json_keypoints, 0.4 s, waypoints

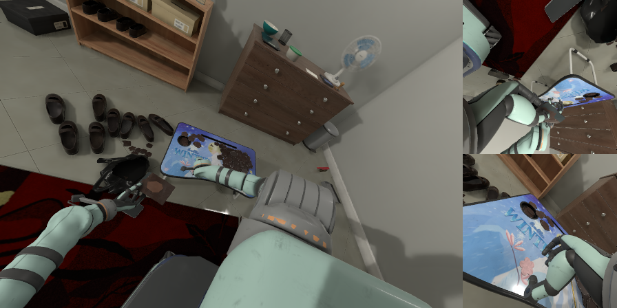R 395 -520 316, 0 0 -100, 43 -90 0, 29, tips 13 11 91, 13 69 92, 5 37 62. L 469 -243 436, 19 -98 8, 57 17 80, 0, tips 13 -33 104, 18 -41 105, 3 -44 105. Camera 285 -77 1066, 1 -68 -73, -76 -48 44
{"right": {"points": [394.9, -519.4, 436.0, 384.4, -497.3, 316.0, 405.5, -542.0, 316.1], "thumb": [12.7, 10.5, 90.6], "index": [12.8, 68.6, 91.8], "middle": [5.2, 36.5, 62.4]}, "left": {"points": [446.8, -125.2, 426.8, 475.1, -241.0, 443.9, 463.7, -244.4, 427.8], "thumb": [13.1, -32.6, 104.2], "index": [18.0, -40.6, 104.8], "middle": [3.0, -44.1, 104.6]}}

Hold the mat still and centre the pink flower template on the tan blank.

{"right": {"points": [398.1, -524.5, 399.3, 387.4, -502.3, 279.3, 408.8, -546.8, 279.3], "thumb": [12.6, 10.5, 90.5], "index": [12.7, 68.4, 91.7], "middle": [5.2, 36.6, 62.1]}, "left": {"points": [446.8, -124.9, 427.0, 475.1, -240.7, 444.1, 463.7, -244.1, 428.1], "thumb": [16.1, -47.1, 98.9], "index": [16.3, -27.8, 98.1], "middle": [3.3, -41.1, 103.2]}}
